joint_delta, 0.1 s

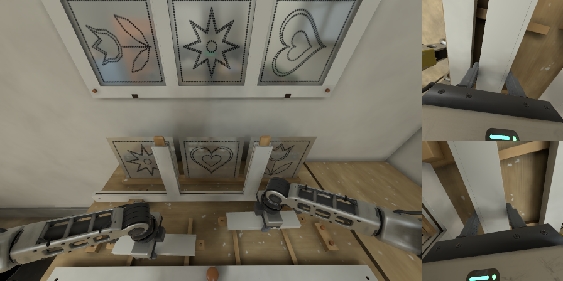R joints 41 46 -75 103 52 -77 -34, 368 -198 790, 2 -1 -100, -100 -2 -2, 56. L joints 37 51 -81 117 44 -77 -21, 290 189 789, 2 1 -100, 100 -1 2, 56. Torso joints 484. Base. Head 0 38. Camera 127 0 1370, 79 0 -61, 0 -100 0

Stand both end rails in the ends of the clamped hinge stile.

R517546498573467476491490 L526532499554473466477490 B500500500 E500501
